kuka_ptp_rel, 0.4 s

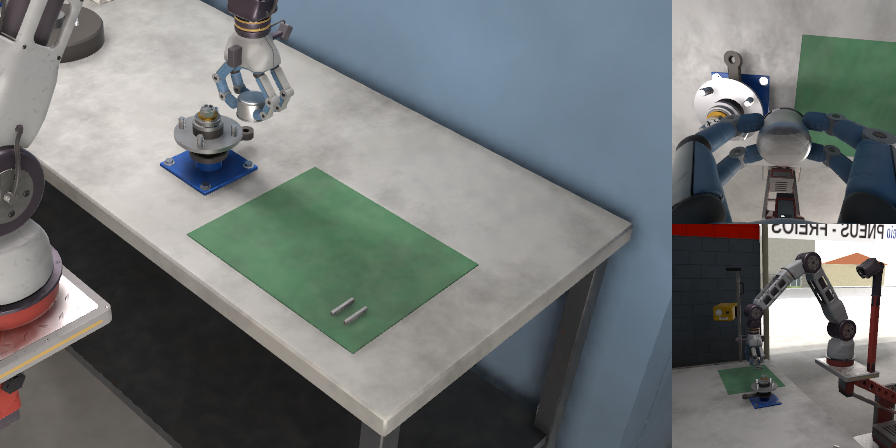R joints -6 27 107 -1 46 91, 784 50 161, 0 -1 -100, 10 -100 1, 37, tips 18 -27 130, 18 26 131, -18 27 130, -18 -27 130. Torso joints 459. Base. Camera -210 -1051 1049, 59 53 -61, 70 -72 5

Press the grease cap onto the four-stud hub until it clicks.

PTP_REL {A1 -8.53, A2 0.55, A3 0.25, A4 0.41, A5 -0.91, A6 -0.52}
GRIP(22.1)
